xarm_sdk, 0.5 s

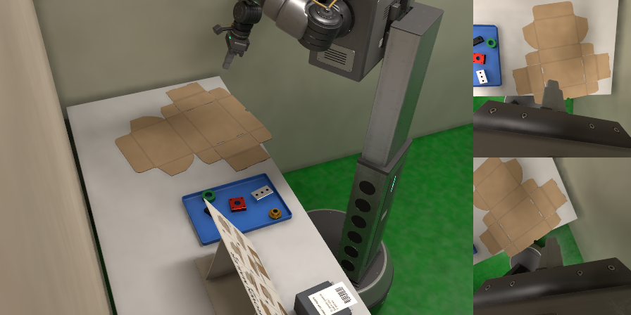R 598 -113 329, 24 25 -94, 71 -71 -1, 0. L 459 157 329, 24 24 -94, 70 -71 0, 0. Base. Camera -504 1458 1370, 42 -60 -68, -81 -58 1
right.set_servo_cartesian([598.1, -112.9, 328.8, -179.6, -19.9, 44.9])
right.set_gripper_position(0)
left.set_servo_cartesian([459.0, 156.7, 329.3, -179.9, -20.0, 44.7])
left.set_gripper_position(0)
base.move(0.0, 0.0, 0.0)

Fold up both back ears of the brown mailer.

right.set_servo_cartesian([596.7, -110.2, 330.1, -179.8, -20.0, 45.0])
left.set_servo_cartesian([457.0, 158.1, 329.7, -179.9, -20.0, 45.2])
left.set_gripper_position(2)
base.move(0.0, 0.0, 11.7)
